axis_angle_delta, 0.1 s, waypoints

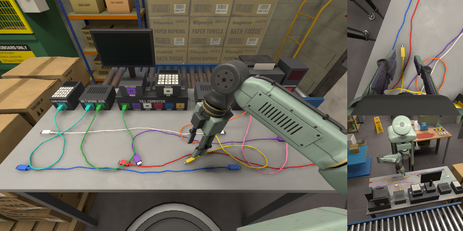R 511 -70 84, -11 23 -97, 90 43 0, 42. Base. Head 0 45. Camera 238 0 496, 71 0 -71, 0 -100 0

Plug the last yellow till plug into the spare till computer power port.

position: -0.7 0.3 0.0; rotation: 0.00 0.00 1.00 4.5
base: -0.1 0.0 0.0
head: 0.2 -0.3
